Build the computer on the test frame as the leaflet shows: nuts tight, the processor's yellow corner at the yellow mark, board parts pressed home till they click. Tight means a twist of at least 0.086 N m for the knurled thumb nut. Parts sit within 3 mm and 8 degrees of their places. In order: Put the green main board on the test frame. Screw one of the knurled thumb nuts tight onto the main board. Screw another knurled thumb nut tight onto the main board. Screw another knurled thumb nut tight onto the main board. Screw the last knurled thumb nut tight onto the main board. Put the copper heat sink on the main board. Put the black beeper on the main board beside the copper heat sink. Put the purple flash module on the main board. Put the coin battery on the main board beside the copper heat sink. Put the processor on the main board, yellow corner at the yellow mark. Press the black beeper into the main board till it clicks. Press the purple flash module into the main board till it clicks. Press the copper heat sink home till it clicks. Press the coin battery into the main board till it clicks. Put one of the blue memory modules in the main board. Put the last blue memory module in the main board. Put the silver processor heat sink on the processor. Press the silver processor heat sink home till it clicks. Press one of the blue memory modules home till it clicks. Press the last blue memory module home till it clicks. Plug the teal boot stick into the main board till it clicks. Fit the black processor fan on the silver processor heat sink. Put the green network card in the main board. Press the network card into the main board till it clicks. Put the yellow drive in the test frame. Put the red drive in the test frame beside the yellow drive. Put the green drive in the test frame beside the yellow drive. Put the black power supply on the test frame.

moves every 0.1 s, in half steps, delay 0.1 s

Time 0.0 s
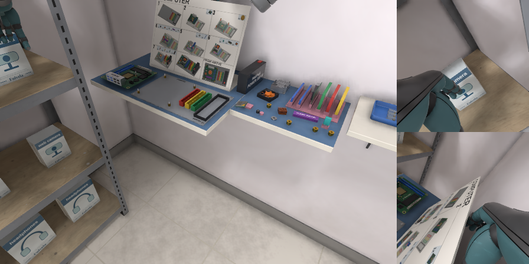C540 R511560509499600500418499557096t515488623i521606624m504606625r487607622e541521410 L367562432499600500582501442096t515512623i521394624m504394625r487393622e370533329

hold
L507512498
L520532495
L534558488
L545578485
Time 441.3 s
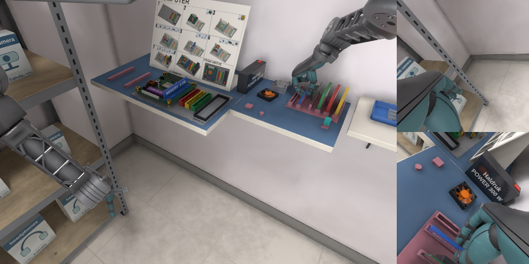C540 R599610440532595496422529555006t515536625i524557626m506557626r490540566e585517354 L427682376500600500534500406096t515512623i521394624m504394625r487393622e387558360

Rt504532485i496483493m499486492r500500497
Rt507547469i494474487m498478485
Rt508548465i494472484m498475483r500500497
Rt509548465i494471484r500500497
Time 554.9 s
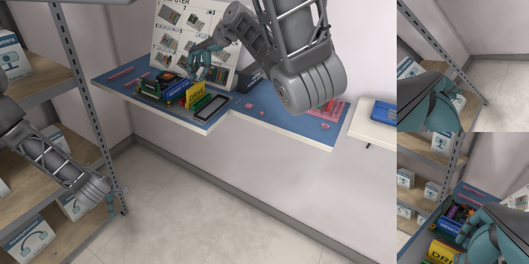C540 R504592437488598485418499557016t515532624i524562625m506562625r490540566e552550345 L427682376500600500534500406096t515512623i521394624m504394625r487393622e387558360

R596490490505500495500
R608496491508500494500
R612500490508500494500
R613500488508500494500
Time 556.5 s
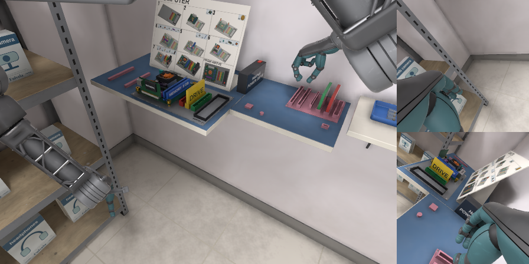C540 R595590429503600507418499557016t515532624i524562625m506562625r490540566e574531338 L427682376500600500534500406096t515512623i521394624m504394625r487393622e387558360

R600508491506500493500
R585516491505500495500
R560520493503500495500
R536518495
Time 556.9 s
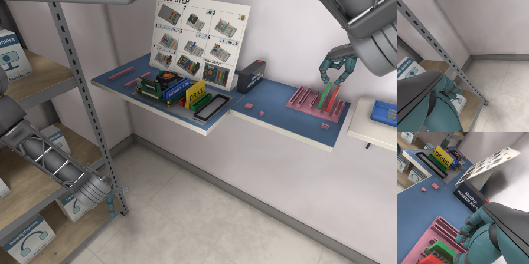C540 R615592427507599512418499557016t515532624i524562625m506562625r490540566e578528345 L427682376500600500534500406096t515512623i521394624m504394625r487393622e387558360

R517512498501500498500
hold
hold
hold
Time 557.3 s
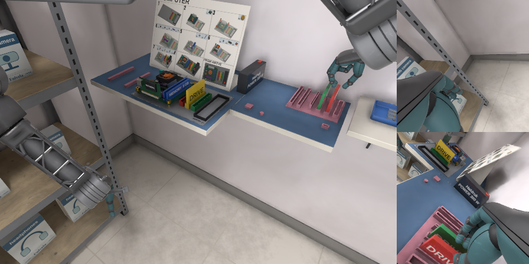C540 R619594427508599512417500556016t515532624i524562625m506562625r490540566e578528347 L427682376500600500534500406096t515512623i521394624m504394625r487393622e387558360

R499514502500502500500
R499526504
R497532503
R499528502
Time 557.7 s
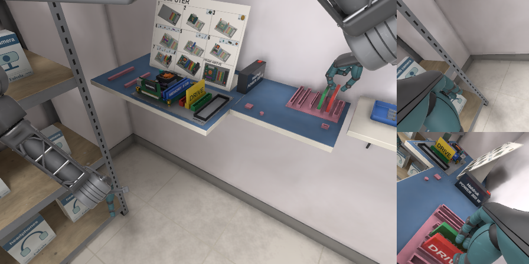C540 R618599427508599512418500557016t515532624i524562625m506562625r490540566e577529349 L427682376500600500534500406096t515512623i521394624m504394625r487393622e387558360

R500518500
hold
hold
Rt500504500i500496500m500496500
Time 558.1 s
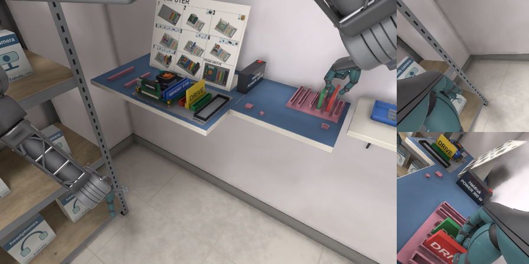C540 R619600427508599513418500557015t515532624i524562625m506562625r490540566e577530350 L427682376500600500534500406096t515512623i521394624m504394625r487393622e387558360

hold
Rm500496500
Rt500504500i500496500m500498501
Rt502519493i498492497m499493497r500500499
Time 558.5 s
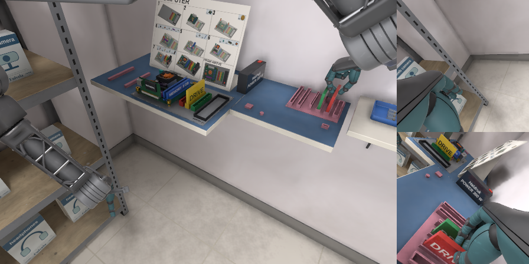C540 R619600427508599513418500557008t515535624i524558625m506557625r490540566e577530350 L427682376500600500534500406096t515512623i521394624m504394625r487393622e387558360

Rt505538480i497483492m499484491r500500497
Rt508547468i496478488m498478485
Rt507543471i496479489m498479486r500500497
R497502497t506543472i496478489m496478486r500500497
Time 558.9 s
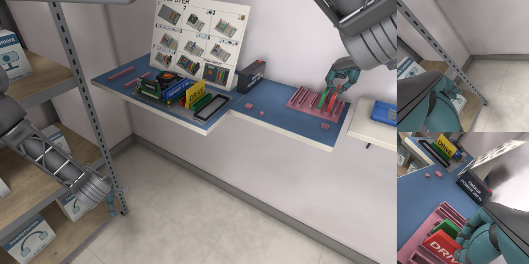C540 R619600427508599513418499557003t516539623i523556624m507556624r490540563e577530350 L427682376500600500534500406096t515512623i521394624m504394625r487393622e387558360

R498492499t506541475i496479490m497478488
R500478500t506538478i496480491m499480489r500500497
R502464501t506535481i497482492m499481490r500501497
R502462499t504530485i496486494m499485492
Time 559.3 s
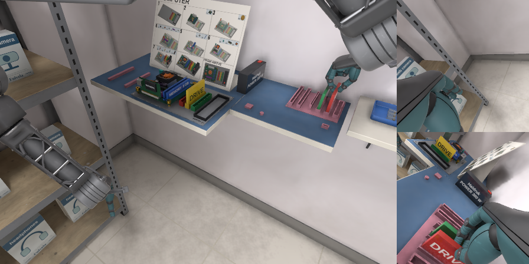C540 R618597427508599512418500557003t515538623i525556625m506556625r490541559e577529348 L427682376500600500534500406096t515512623i521394624m504394625r487393622e387558360

R502474501t502523490i496490496m499488494r500501497
Rt502519493i499490496m499490495
Rm497490495r500501498
hold
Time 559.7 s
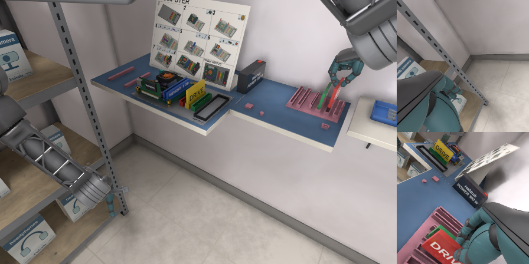C540 R619593427508599512418500557004t515537624i523557625m507556625r490542556e578528347 L427682376500600500534500406096t515512623i521394624m504394625r487393622e387558360

hold
R500492500t502522491m499489494r500501499
R500480500t502524489i498489495m499488493
R500458500t503526488i498488495m499487493
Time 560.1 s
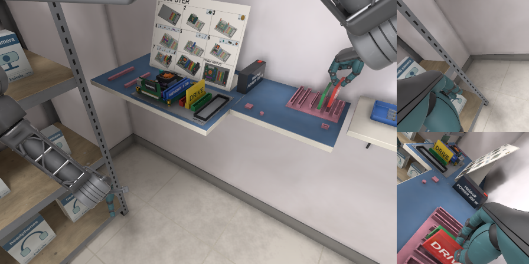C540 R619592427508599512418500557004t515537624i523557625m506556625r490543555e578528346 L427682376500600500534500406096t515512623i521394624m504394625r487393622e387558360

R499440502t503528487i498486495m499485493
R491432502t504532484i498483493m499483491
R477434502t504533483i498482492
R451452504t503531485i497484493m500484491
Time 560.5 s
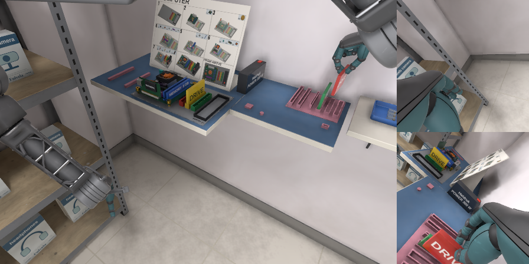C540 R616579427509599512418500557003t516537624i525556625m509556625r490543555e580525341 L427682376500600500534500406096t515512623i521394624m504394625r487393622e387558360

R430470508t502527488i496489496m496486493
R408488511t501521491i496493497m497489494
R398496510t502518493i499493497m500491495e479518463
R394500511502498501500t502516494
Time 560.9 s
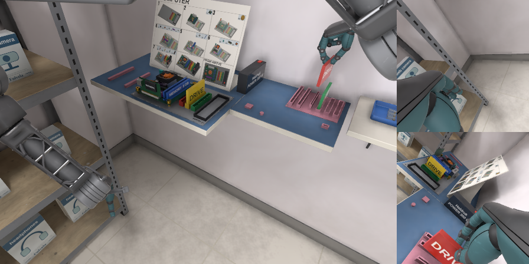C540 R599575429509599512418500557004t515537624i523557625m506556625r490543555e576528334 L427682376500600500534500406096t515512623i521394624m504394625r487393622e387558360

R394500511t501516494
R393500513499498502500t501518493i499491497m500490495
R394500511499498502500t502522491i498489496m500488494
R394500511t502525489i498488495m499487493
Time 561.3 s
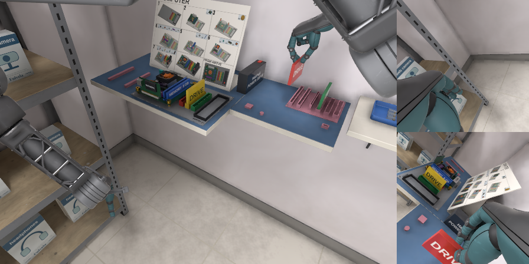C540 R576575432508599512417500556004t515537624i524557625m507556625r490543555e571531330 L427682376500600500534500406096t515512623i521394624m504394625r487393622e386559360

R392500511
R392500511501498502500t502524490i498489496
R394500511
R394500511
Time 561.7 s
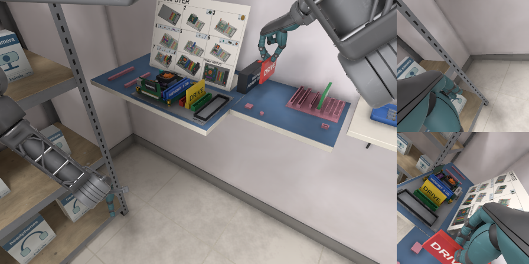C540 R554575434508599513417499555004t515537624i524557625m505556625r490543555e568535329 L427682376500600500534500406096t515512623i521394624m504394625r487393622e386559360

R393498513
R393498513500498500500
R394500511t502522491m501488494e475528524
R392500511501498502500i498490496e466532526
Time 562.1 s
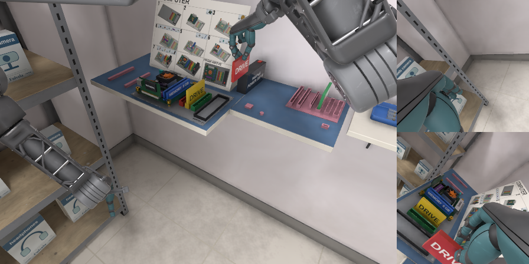C540 R531575437508599513416500555004t515537624i524556625m505556625r490543555e564539333 L427682376500600500534500406096t515512623i521394624m504394625r487393622e387559360

R392500511t501521491e463534530
R394500511t501520492i498491496m499489494e464534534
R396502512t501519493i498492497m498490495e459536537
R402508509499498502500t501518493i498493497e456532534
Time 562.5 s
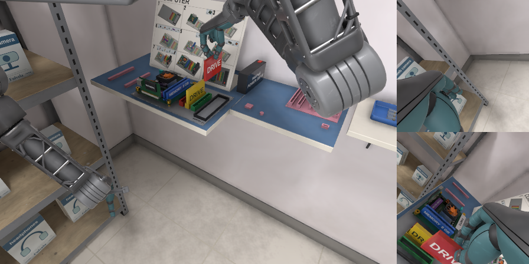C540 R509575439507599513416499554004t515537624i524556625m507556625r490543555e556546339 L427682376500600500534500406096t515512623i521394624m504394625r487393622e387559360

R415520509e457528524
R441540505i498492497e463520509
R464558503t501521491i498490496m499488493
R484566500t502524490i498488496m499487493
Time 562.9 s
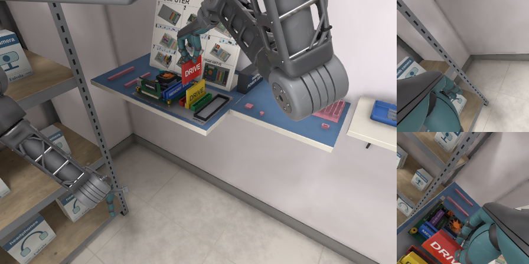C540 R496583441506599513416498554004t515537624i523557625m506556625r490543555e548551342 L427682376500600500534500406096t515512623i521394624m504394625r487393622e387558360

R496564499t502526489i498488495m499486492
R501548498t503528487i498486494m500485492
R502530499i498487494
R500514500t503527488i498488495m501486492
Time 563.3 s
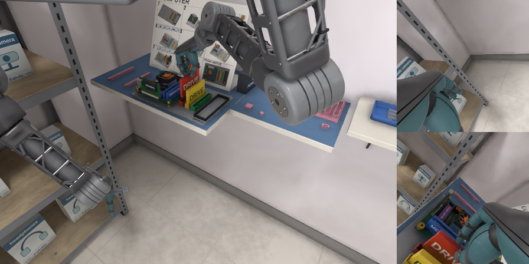C540 R495593440506599513416498554004t515537624i524556625m506555625r490543555e547551341 L427682376500600500534500406096t515512623i521394624m504394625r487393622e387558360

hold
Rt502525490i497489496m500487493
hold
Rt502527488i498488495m504487493
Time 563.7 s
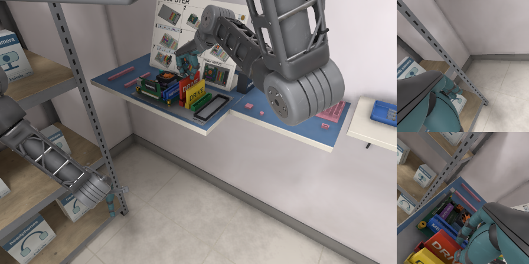C540 R495594440506599513416498554004t515537624i523557625m503555624r490543555e547551340 L427682376500600500534500406096t515512623i521394624m504394625r487393622e387558360

R500502500497496497500t501526489m502487493
R498506499493492496500t500523490i498488495m501488494
R498510501t499521491i498490496m500490495
R498510501t499519492i498491496
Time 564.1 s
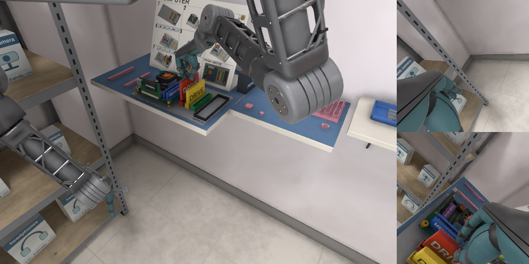C540 R495595440507599510414501551004t516537624i523556625m506555625r490543555e548551343 L427682376500600500534500406096t515512623i521394624m504394625r487393622e387558360

R500510500t498518493i498492497m500491495
R501510498t499518493
Rt500520492
Rt501522492i499491497m499490495
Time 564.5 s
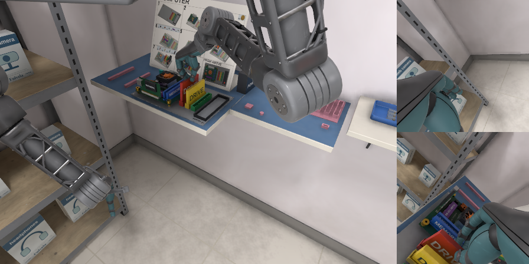C540 R495596441507599511414501551004t514537624i523556625m506555624r490543555e547551343 L427682376500600500534500406096t515512623i521394624m504394625r487393622e387558360

Rt501524490i499490496m499488494
Rt502525489i498489495
R499504498t501524490i498490496
R500506500t501523490m499489494
R501510502t502525490i499489496m499488494
R500520500
R499528498
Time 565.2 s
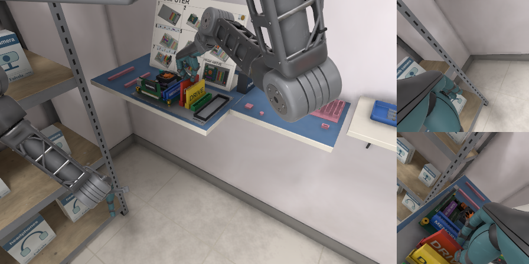C540 R495597442507599511414501551004t514537624i523556625m507555625r490543555e547552344 L427682376500600500534500406096t515512623i521394624m504394625r487393622e387558360

R498526493t502523490i498490496
Rt502522491i498492497m499490495
R496518491t502521492m499491496
Rt503523491m499490495
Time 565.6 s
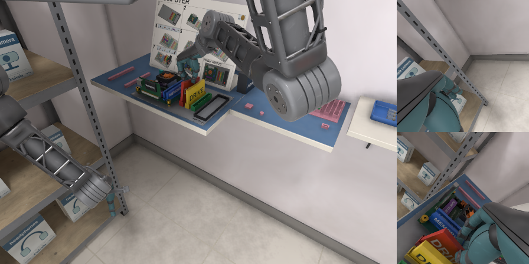C540 R496599442507599511414500551004t513536624i523556625m507555624r490543555e547552344 L427682376500600500534500406096t515512623i521394624m504394625r487393622e387558360

Rt504527489i498490496m499489494
R498520493
R499522496
R501524498t505527488i498489495m498489495
R500526500t505529487i498488495
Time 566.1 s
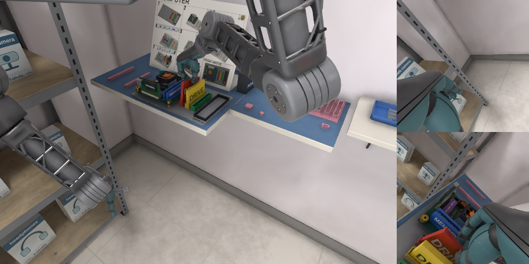C540 R496599442507599511414500551004t513536624i523555624m508554623r490543555e547552344 L427682376500600500534500406096t515512623i521394624m504394625r487393622e387558360

Rt505530486m498489495
Rt505532485i498487495m498487494
R507510504i497485493
Rt503529487i497485494
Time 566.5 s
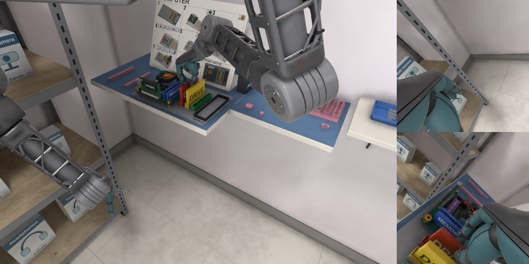C540 R495602442507599510414501551004t516537624i523556625m508555624r490543555e547552344 L427682375500600500534500406096t515512623i521394624m504394625r487393622e387558360

Rt501522491i498489496m497490495
R507504506t500508498i500496499m499497499
R507502506t500499500i501501500m500501500
Rt500497500i500503500m501503500e494502500
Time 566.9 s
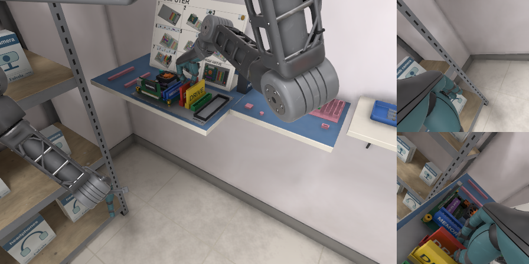C540 R495602442507599510414501550006t517536624i524557625m509556624r490543555e547552344 L427682376500600500534500406096t515512623i521394624m504394625r487393622e387558360

R505500503t499497500i500504500m501504500
R501488502
R500476500i500501500
R500464500
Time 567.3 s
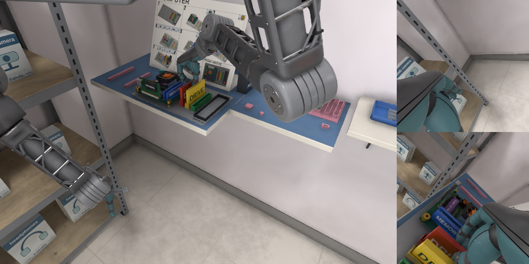C540 R496600442507599510414501551012t516533624i524561625m509560624r490543555e546552344 L427682376500600500534500406096t515512623i521394624m504394625r487393622e387558360

R500462500t500499500r500500501
R500474500i500501500m498501500r500498505
Rr500499505
Rt499499500m498502501r500499505
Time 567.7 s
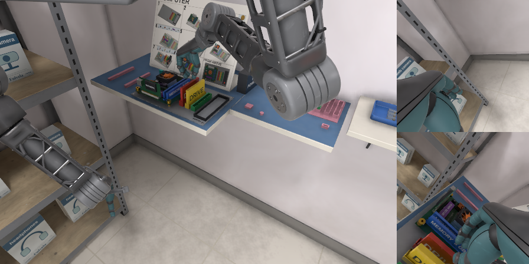C540 R496594442507599510414501551014t516532624i524561625m508561624r490542559e548552345 L427682376500600500534500406096t515512623i521394624m504394625r487393622e387558360

Rr500499505
Rm499501501r500499505
Rr500499504
hold
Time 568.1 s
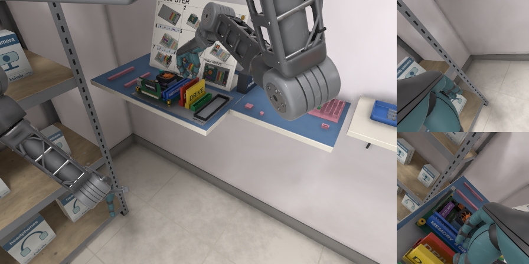C540 R496594442507599510414501551015t515532624i524561625m507562626r490541565e548552345 L427682376500600500534500406096t515512623i521394624m504394625r487393622e387558360

hold
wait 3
R512494501i500501500
R527486499
R553482495
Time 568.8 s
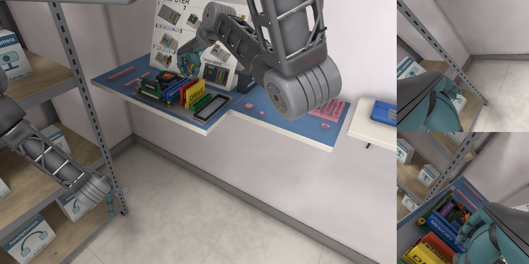C540 R498593442507599510414501551015t515532624i524562625m506562626r490541566e549551344 L427682376500600500534500406096t515512623i521394624m504394625r487393622e387558360

R574484493e539478479
R595488492500502500500e544472474
R606496491e547466471
R612500490502502499500e549462472
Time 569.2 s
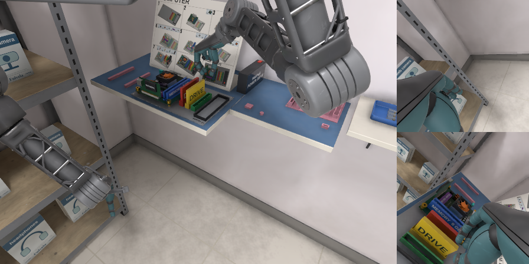C540 R516590441507599510414501551016t515532624i524562625m506562626r490541566e558545339 L427682376500600500534500406096t515512623i521394624m504394625r487393622e387558360

R612500490e544464474
R612500490500502500500e537466477
R612500490500502500500
R612500490
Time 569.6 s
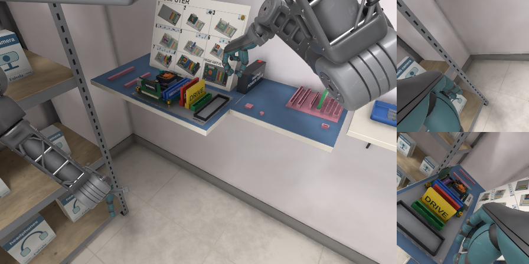C540 R540590439507599511415500552016t515532624i524562625m506562626r490541566e566538334 L427682376500600500534500406096t515512623i521394624m504394625r487393622e387558360

R612500490501502498500
R612500492
R610500490500502500500
R610500490500502500500
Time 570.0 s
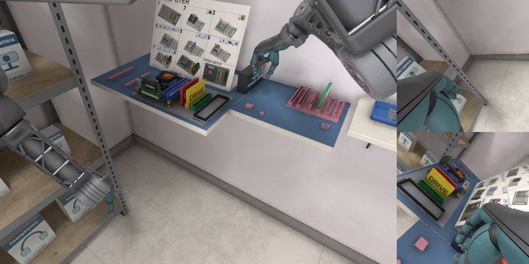C540 R563590436508599512415500553016t515532624i524562625m506562626r490541566e572532333 L427682376500600500534500406096t515512623i521394624m504394625r487393622e387558360

R610500490
R612500490501502498500
R612500492
R610500490500502500500
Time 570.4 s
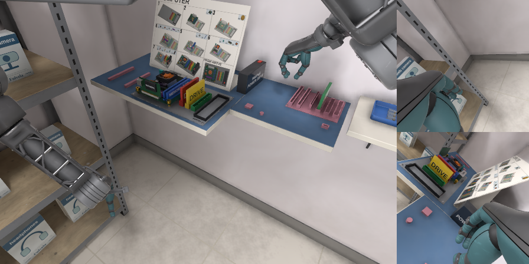C540 R586591434508599512416500554016t515532624i524562625m506562626r490541566e575529336 L427682376500600500534500406096t515512623i521394624m504394625r487393622e387558360

R610500492500502500500
R600508491
R584516493501502498500
R559520495
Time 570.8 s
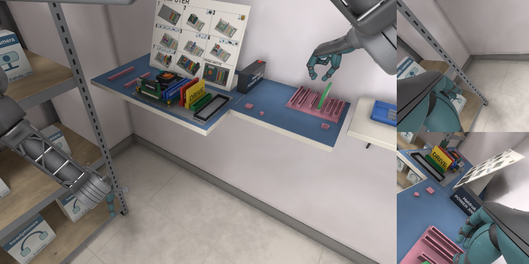C540 R607592433508599512417500555016t515532624i524562625m506562626r490541566e578527343 L427682376500600500534500406096t515512623i521394624m504394625r487393622e387558360

R536518495
R517510498
R506504500
hold
